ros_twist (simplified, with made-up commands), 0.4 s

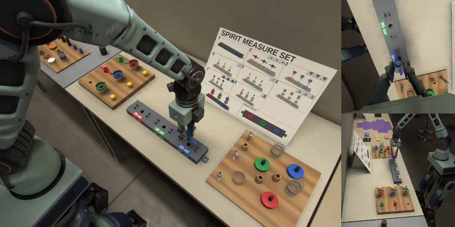R 395 -250 951, 0 0 -100, 99 -14 0, 25. Base. Camera 49 -462 1587, 49 38 -78, 55 -83 -6

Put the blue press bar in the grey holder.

twist: {linear: {x: -0.001, y: -0.010, z: -0.003}, angular: {x: 0.00, y: 0.00, z: 0.00}}
gripper: {position: 0.000}
cmd_vel: {linear: {x: 0.000, y: 0.000}, angular: {z: 0.000}}
